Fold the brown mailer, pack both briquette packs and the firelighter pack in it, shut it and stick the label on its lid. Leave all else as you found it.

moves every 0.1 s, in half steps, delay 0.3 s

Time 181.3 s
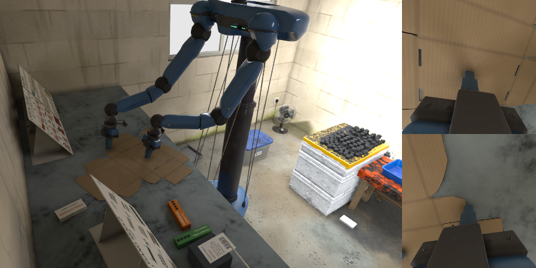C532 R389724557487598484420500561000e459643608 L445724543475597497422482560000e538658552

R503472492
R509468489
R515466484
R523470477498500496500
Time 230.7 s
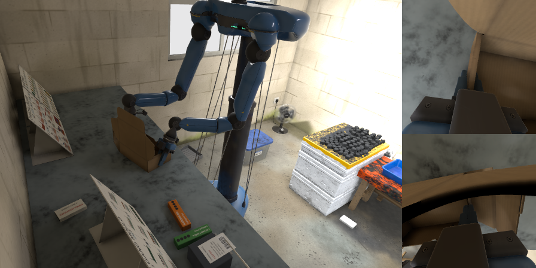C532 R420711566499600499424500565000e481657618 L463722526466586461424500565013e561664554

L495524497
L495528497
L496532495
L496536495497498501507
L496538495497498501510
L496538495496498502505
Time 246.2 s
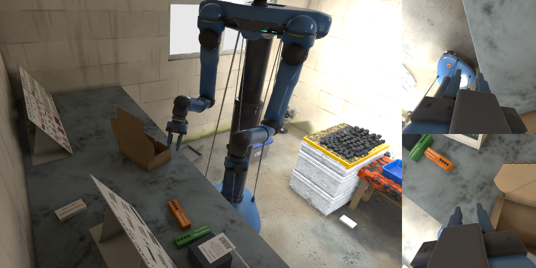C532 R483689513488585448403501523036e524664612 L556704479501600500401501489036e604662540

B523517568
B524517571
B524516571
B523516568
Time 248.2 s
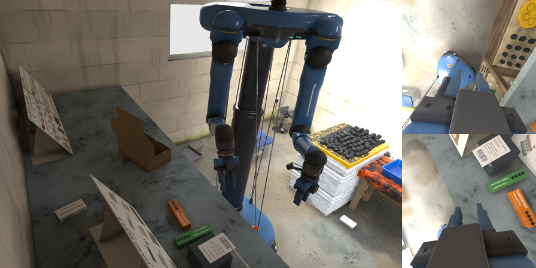C532 R545689450514585449403500474036e534664556 L625705455500600500418501443036e638662532

R388536478516486508500
R386534480514484508500
R388534486514482508500
R394544490514480506500
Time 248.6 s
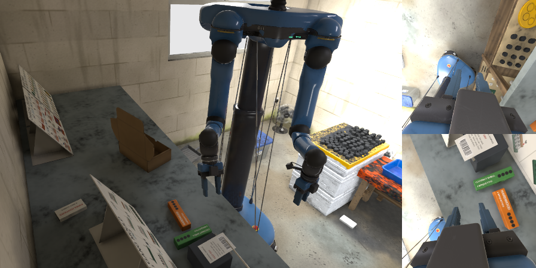C532 R526695447513590458406498466052e534664548 L625705455500600500418501443036e638662532

R406550492514480502500
R444532495510488502500
R482510496
hold
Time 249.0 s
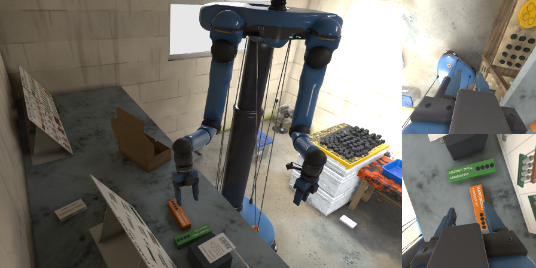C532 R502705444515594470412499453065e528663534 L625705455500600500418501443036e638662532

R502498502
hold
hold
R498500498
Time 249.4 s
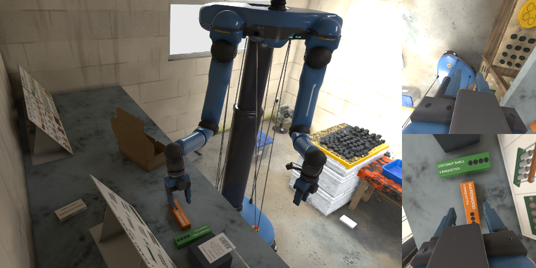C532 R497707443516595473414500450065e525662529 L625705455500600500418501443036e638662532

hold
hold
hold
R498544498500502500492
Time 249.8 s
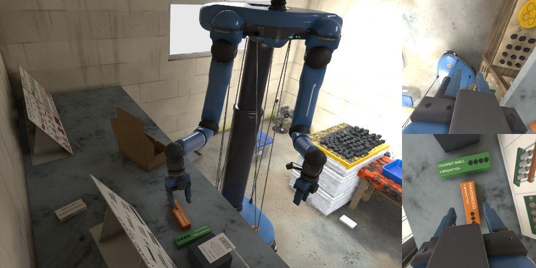C532 R497707443516595473414500450065e525662529 L625705455500600500418501443036e638662532

R496586494
R496578496
R496548498
R498524500
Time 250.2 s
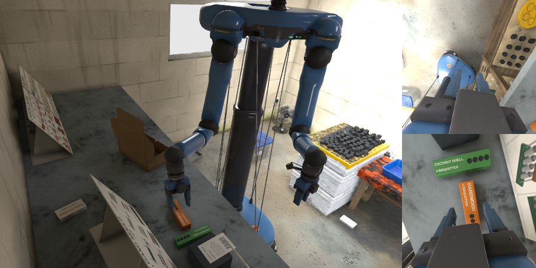C532 R497714443516595474413500450065e525662529 L625705455500600500418501443036e638662532

R500506502500500500460
R502498502500500500460
R500498500500500500460
R500502500500500500490
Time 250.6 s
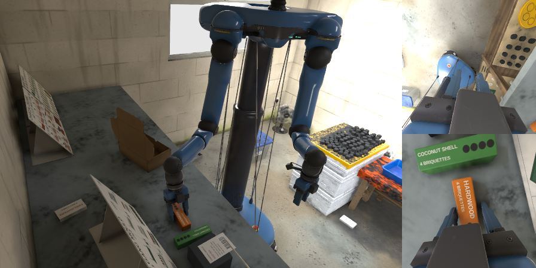C532 R496724442516595473413500450050e524662528 L625705455500600500418501443036e638662532

R500500500500500500490
R500482500500500500490
R500460500
R500430500
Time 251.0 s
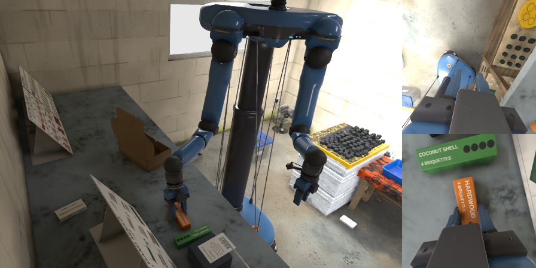C532 R497723442516595473413500450039e524662528 L625705455500600500418501443036e638662532

R500414500
R500440500
hold
R500498500
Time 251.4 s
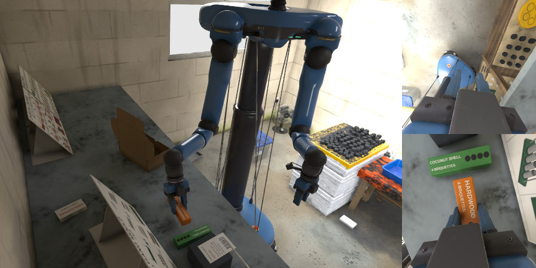C532 R496712442515595473413500451039e524662529 L625705455500600501418501443036e638662532

hold
hold
hold
R498498518506528498500
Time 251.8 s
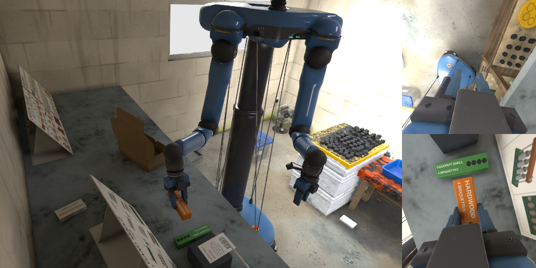C532 R497707442516595473413500450039e524662528 L625705455500600500418501443036e638662532

R497496536510556494500
R497494544512566494500
R495494544514566496500
R497496544514564496500
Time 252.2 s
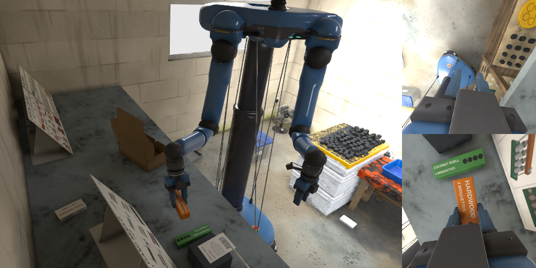C532 R496707445513596474407503464039e525662529 L625705455500600500418501443036e638662532

R497496544514564494500
R497496544512566494500
R499498546512566494500
R501498546514566494500
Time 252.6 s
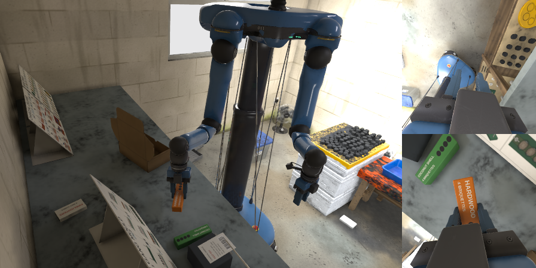C532 R495706455505598479401508514039e528663536 L625705455500600500418501443036e638662532

R503498544514564492500
R503496544512566494500
R503496544512566494500
R501496546512566494500
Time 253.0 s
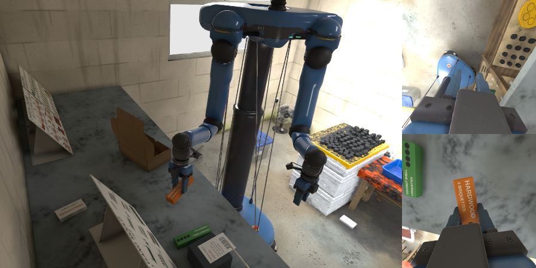C532 R495706465501599487421509561039e531664541 L625705455500600500418501443036e638662532

R497494546512566496500
R491492548510566500500
R485488552508566502500
R477484556506566506500
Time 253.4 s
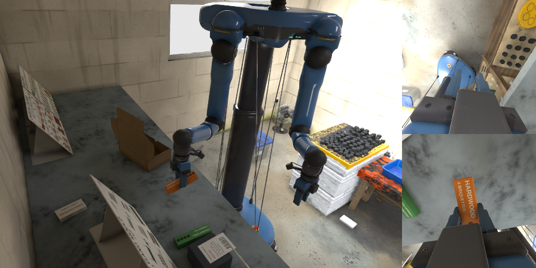C532 R495705474501600496462504592039e533664545 L625705455500600500418501443036e638662532

R469482559504566508500
R457478565502566512500
R447474573502564514500
R435470581502558516500
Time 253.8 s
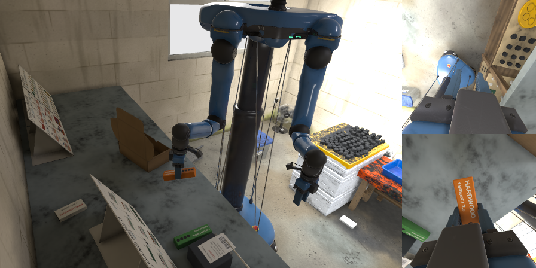C532 R491702486498600501512499599039e535664549 L625705455500600500418501443036e638662532

R424468587502550516500
R418472589504536514500
R416478589506524510500
R414484592508514508500
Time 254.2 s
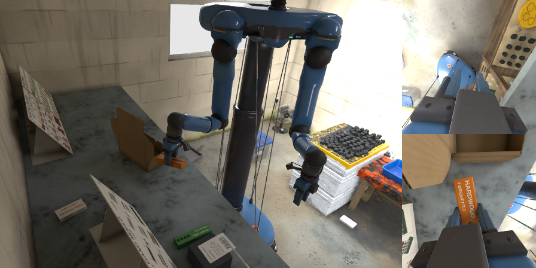C532 R479696503489599505556502583039e539664553 L625705455500600500418501443036e638662532

R414492592508506506500
R414504589510498506500
R411516586512494508500
R409536572514492508500
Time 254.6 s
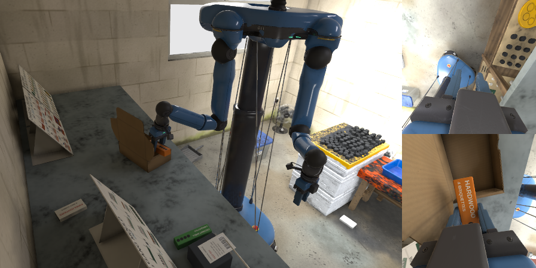C532 R460692523484598511569503572039e537664549 L625705455500600500418501443036e638662532

R415550551514492510500
R446536527
hold
hold
